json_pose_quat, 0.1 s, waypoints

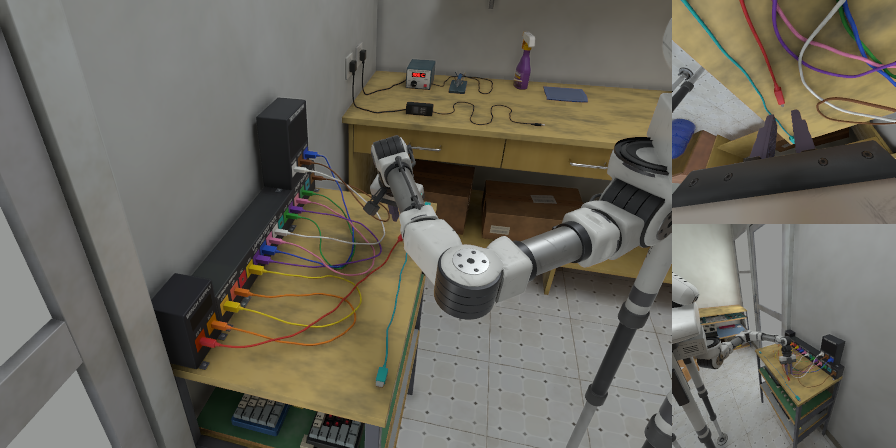R 672 -154 64, -9 -38 -92, 97 -25 0, 22. Base. Camera 525 847 721, 25 -79 -56, -96 -29 -2
{"arm": {"position": [0.672, -0.154, 0.064], "rotation": [0.125, 0.774, 0.600, -0.157], "gripper": 0.022}, "base": [0.000, 0.000, 0.000]}

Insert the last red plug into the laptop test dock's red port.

{"arm": {"position": [0.670, -0.152, 0.045]}}
